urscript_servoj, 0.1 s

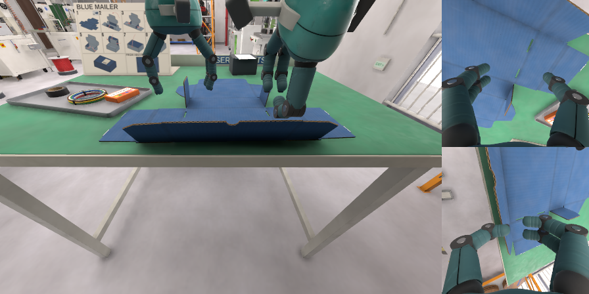R joints 77 47 -60 128 56 -101 91, 427 -87 99, 40 0 -91, 91 -1 40, 18, tips 0 -17 125, 12 18 127, -12 18 127. L joints 92 40 -68 84 85 -91 -8, 526 78 95, 1 0 -100, -33 94 0, 90, tips 0 57 146, 12 -50 147, -12 -51 147. Torso joints 460. Base. Head 0 40. Camera 192 0 195, 77 0 -64, 0 -100 0
servoj([1.3499, 0.8122, -1.0443, 2.2395, 0.9695, -1.7588, 1.5798]) # right
rq_move(219) # right
set_thumb([0.000, -0.017, 0.125]) # right
set_index([0.012, 0.018, 0.127]) # right
set_middle([-0.012, 0.018, 0.127]) # right
servoj([1.6018, 0.7046, -1.1782, 1.4656, 1.4770, -1.5921, -0.1481]) # left
rq_move(73) # left
set_thumb([0.000, 0.057, 0.146]) # left
set_index([0.012, -0.050, 0.147]) # left
set_middle([-0.012, -0.051, 0.147]) # left
set_torso([0.460])
set_base([0.000, 0.000, 0.0000])
set_head([0.0019, 0.6967])

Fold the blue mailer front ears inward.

servoj([1.3451, 0.8395, -1.0264, 2.2585, 1.0000, -1.7645, 1.5715]) # right
rq_move(186) # right
set_thumb([0.000, -0.026, 0.129]) # right
set_index([0.012, 0.025, 0.131]) # right
set_middle([-0.012, 0.025, 0.131]) # right
servoj([1.5912, 0.7501, -1.1585, 1.5271, 1.4846, -1.6102, 0.0178]) # left
rq_move(109) # left
set_thumb([0.000, 0.049, 0.146]) # left
set_index([0.012, -0.038, 0.139]) # left
set_middle([-0.012, -0.039, 0.140]) # left
set_head([0.0039, 0.6967])
